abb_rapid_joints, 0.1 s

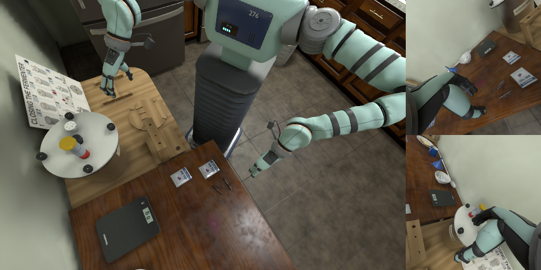R joints 84 78 -73 124 90 -85 98, 464 -223 395, 0 0 -100, 100 -4 0, 70, tips 12 -2 104, 18 80 106, 3 81 105. L joints 63 86 -89 125 49 -44 79, 411 289 223, 0 0 -100, -97 26 0, 32, tips 13 -17 104, 17 -61 105, 3 -62 105. Torso joints 356. Base. Camera 696 170 868, -41 -16 -90, -50 87 7
T_ROB_R: MoveAbsJ [84.3,77.8,-73.4,123.9,89.7,-85.5,98.1], vmax, fine, tool0;
T_ROB_R: g_MoveTo 70.0;
T_ROB_R: Set_thumb [12.5,-2.1,104.5];
T_ROB_R: Set_index [17.8,80.5,105.6];
T_ROB_R: Set_middle [3.2,80.6,105.1];
T_ROB_L: MoveAbsJ [63.2,86.5,-88.8,125.3,48.6,-44.2,78.8], vmax, fine, tool0;
T_ROB_L: g_MoveTo 32.4;
T_ROB_L: Set_thumb [12.5,-16.7,104.4];
T_ROB_L: Set_index [17.5,-61.4,105.1];
T_ROB_L: Set_middle [3.3,-62.1,105.4];
Set_torso [356.0];
Set_base [0.0,0.0,0.0];

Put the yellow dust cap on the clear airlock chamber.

Stop;
